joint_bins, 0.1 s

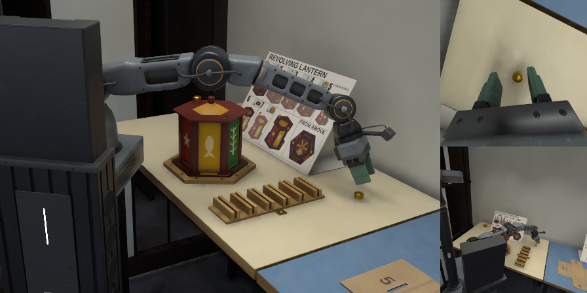R joints 82 73 39 -14 44 31, 122 -710 868, -11 -43 -90, -96 27 -1, 46. Torso joints 506. Base. Camera -1200 -533 1449, 92 14 -37, 16 -99 2

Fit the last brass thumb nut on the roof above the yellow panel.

128 130 129 127 125 129 124 128 128 128 128
